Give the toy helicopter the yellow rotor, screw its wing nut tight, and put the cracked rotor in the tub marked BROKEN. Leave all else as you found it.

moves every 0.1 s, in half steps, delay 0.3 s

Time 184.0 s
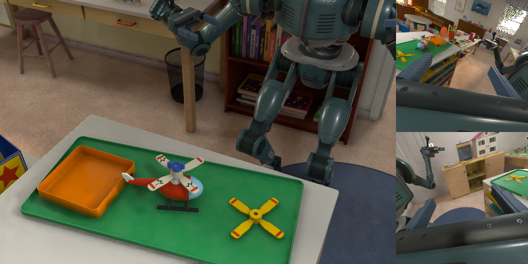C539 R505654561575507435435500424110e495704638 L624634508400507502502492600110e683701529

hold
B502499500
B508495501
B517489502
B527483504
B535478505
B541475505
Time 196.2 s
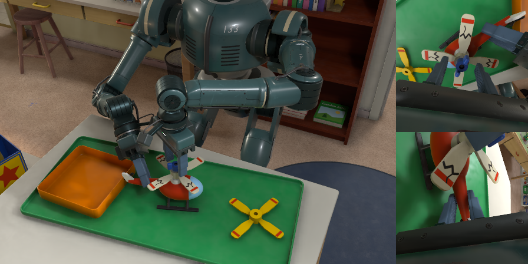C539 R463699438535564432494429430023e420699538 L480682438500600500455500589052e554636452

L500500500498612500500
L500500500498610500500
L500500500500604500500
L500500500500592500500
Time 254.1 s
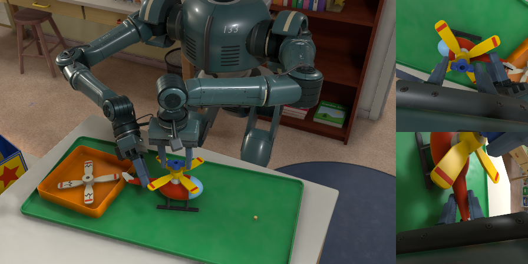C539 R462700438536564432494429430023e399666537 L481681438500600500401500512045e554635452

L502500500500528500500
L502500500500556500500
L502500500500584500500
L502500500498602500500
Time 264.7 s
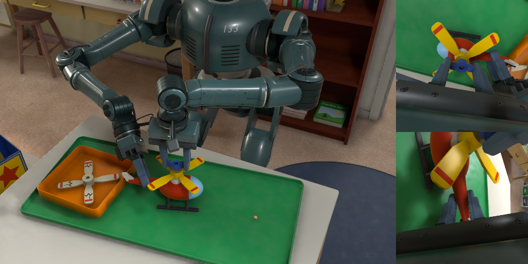C539 R462700438536564432494429430023e399666537 L480681438500600500403500526042e554636452

L500500498500612500500
L500500498500612502500
L500500498498614502500
L500500500498612502500
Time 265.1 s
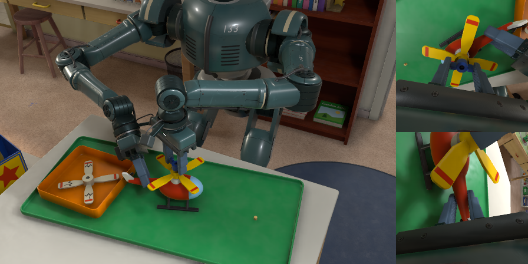C539 R462700438536564432494429430023e399666537 L480681438500600500446500584042e553637452

L500500498500612502500
L500500498500614502500
L500500498500614502500
L500500500500614504500
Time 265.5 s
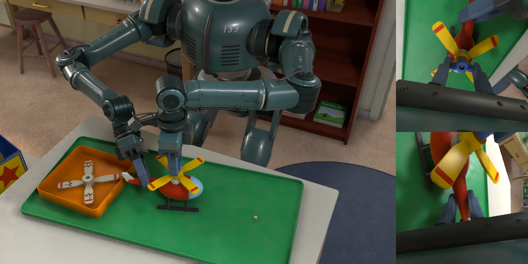C539 R462700438536564432494429430023e399665537 L480681438501600500526500597042e553638452

L500500500500612504500
L498500500500604502500
L498500500500592502500
L498500500500564502500
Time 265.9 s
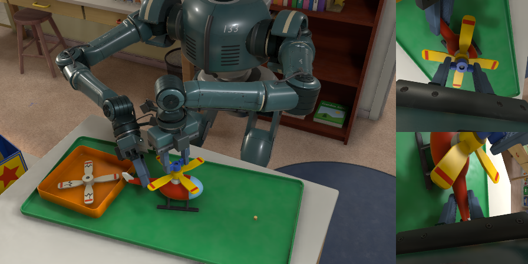C539 R462700438536564432494429430023e399665537 L480682438501600500589499546042e553639452

L500500500500538502510
hold
L498500500502504502500
hold
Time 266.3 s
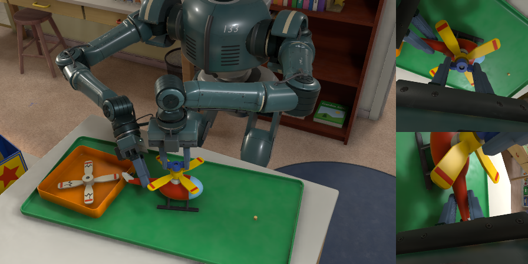C539 R462700438536564432494429430023e399666537 L480682438501600499600499491042e553640452

L500500500500496502500
L500500500500474500500
L500500500500444500500e500494500
L500500500500416500500
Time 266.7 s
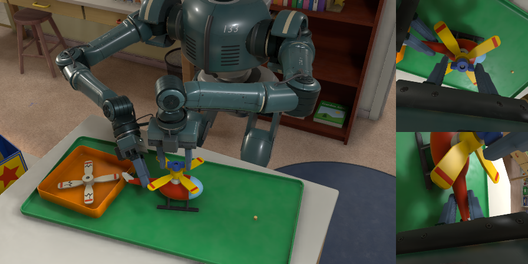C539 R462700438536564432494429430023e399666537 L480682438500600500599500487052e553640452

L502500500500398500500
L502500500502390498500
L500500500502386498500
L500500500500386500500
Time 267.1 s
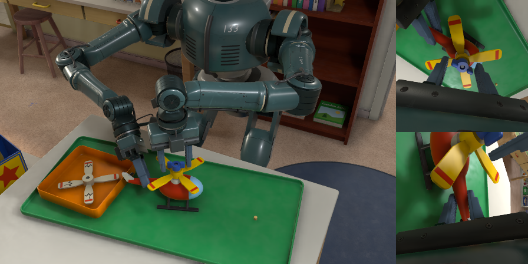C539 R462700438536564432494429430023e399665537 L480682438500600500595500532052e553640452

L500500500500386500500
L500500500500388498500
L500500500502386498500
L500500500500388500500e504486502
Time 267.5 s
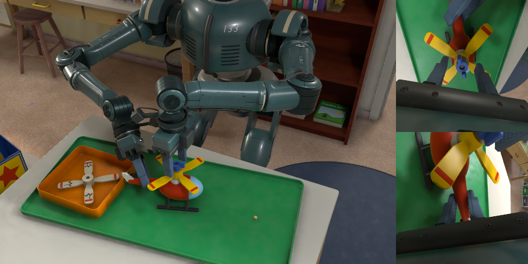C539 R462700438536564432494429430023e399666537 L480682438500600500540500592052e553639452

L500500500500388500500
L500498500500388500500
L500498500502388500500
L500500500502396500500
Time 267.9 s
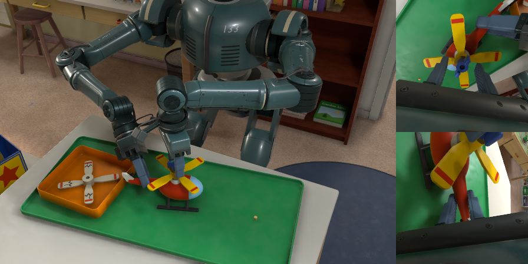C539 R462700438536564432494429430023e399666537 L480682438500600500459500591052e554638452

L500500500502410498500
L500500500500434498500
L500500500500462500500
L500500500500484500500
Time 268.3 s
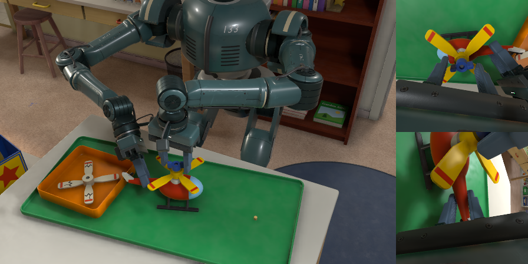C539 R462700438536564432494429430023e399666537 L480682438500600500407500536052e554636452

hold
hold
hold
L500500500500500500487
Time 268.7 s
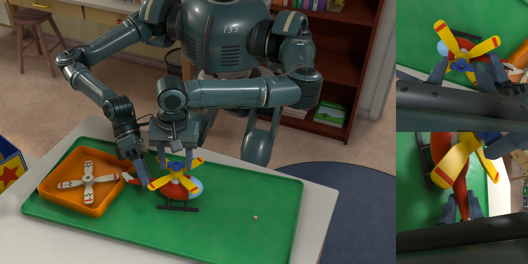C539 R462700438536564432494429430023e399666537 L480682438500600500401500512052e554636452

hold
hold
hold
hold
hold
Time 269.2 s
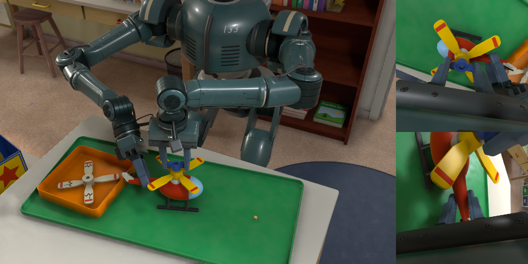C539 R462700438536564432494429430023e399666537 L480682438500600500401500512042e554636452

L500500500500512500500
L500500500500534500500
L500500500500558500500
L500500500500578502500
L500500500498590502500
L502500500498594502500
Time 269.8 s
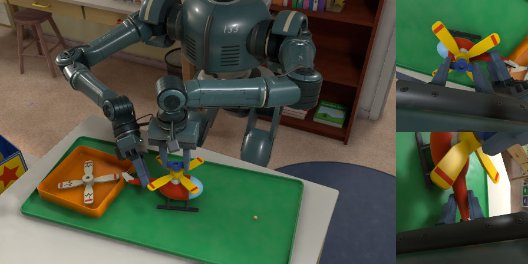C539 R462700438536564432494429430023e399666537 L480682438500600500403500523042e554636452

L500502500500594502500
L500502500500594502500
L500502500500594502500
L500502500500594502500
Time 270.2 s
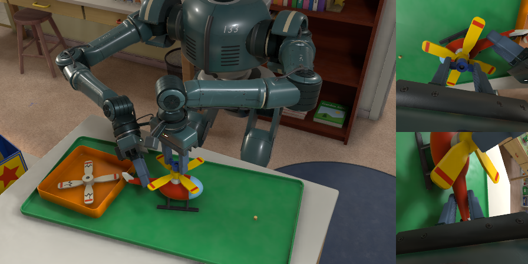C539 R462700438536564432494429430023e399666537 L480682438500600500434500575042e554637452

L500502498500590502500
L500502498500582502500
L500502498500566502500
L500502498500540502500
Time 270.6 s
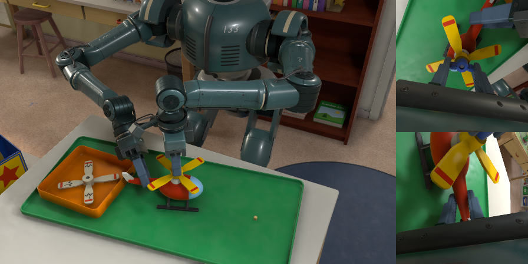C539 R462700438536564432494429430023e399666537 L480682438501600500497500600042e553638452

L500502498500520502510
L500502498500508502500
hold
hold
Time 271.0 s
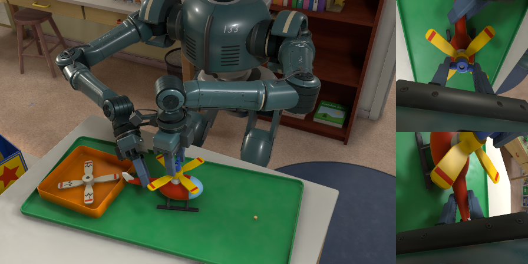C539 R462700438536564432494429430023e399666537 L480682438501600500543500590042e553639452

L500498502500484502500
L500498502500458500500
L500500500502430500500
L500500500502406500500
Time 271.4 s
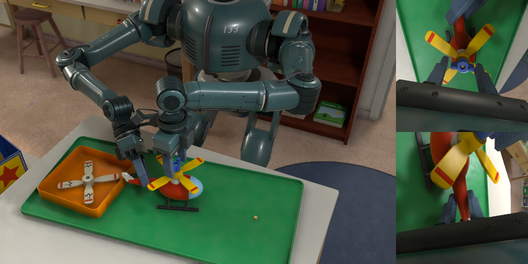C539 R462700438536564432494429430023e399666537 L480682438501600500546500589052e553639452

L500500500500392500500
L500500500500388498500
L500500500502388498500
L500500500502388500500e504486502
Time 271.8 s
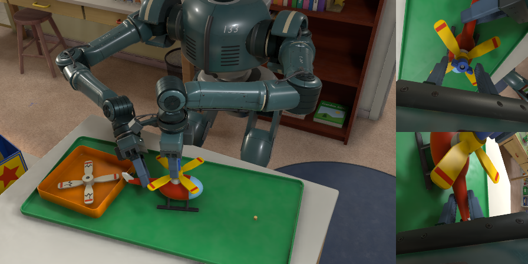C539 R462700438536564432494429430023e399666537 L480682438500600500500500600052e554639452

L500500500500386500500
L500498500500388498500
L500500500500386498500
L500500500500386500500
